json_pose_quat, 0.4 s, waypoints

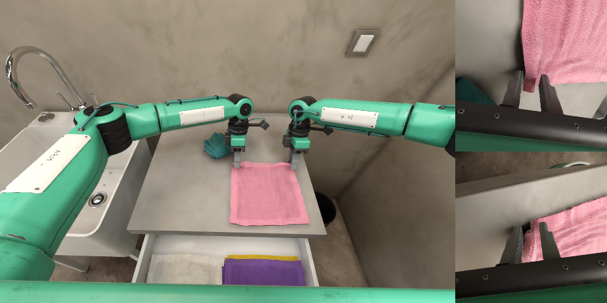R 573 -230 895, -34 0 -94, -94 -1 34, 24. L 575 -27 899, -35 0 -94, -94 2 35, 24. Base. Camera 135 0 1461, 66 1 -75, 2 -100 0
{"right": {"position": [0.573, -0.230, 0.895], "rotation": [0.123, 0.699, -0.694, -0.122], "gripper": 0.024}, "left": {"position": [0.575, -0.027, 0.899], "rotation": [0.125, 0.690, -0.701, -0.125], "gripper": 0.024}, "base": [0.000, 0.000, 0.000]}

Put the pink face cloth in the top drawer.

{"right": {"position": [0.596, -0.230, 0.893], "rotation": [0.051, 0.707, -0.703, -0.048]}, "left": {"position": [0.598, -0.027, 0.897], "rotation": [0.050, 0.700, -0.711, -0.053]}}
